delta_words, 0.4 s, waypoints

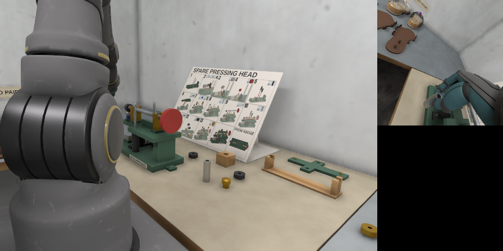R -235 179 728, 0 100 0, -17 0 98, 10, tips 14 27 105, 17 50 106, 3 49 105. Base. Camera 1117, 1 25 97, 100 -3 0

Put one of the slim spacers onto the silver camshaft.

R right 49 up 96 near 1 ccw 29 close 10t499511497i500498499m500493497 B500500500
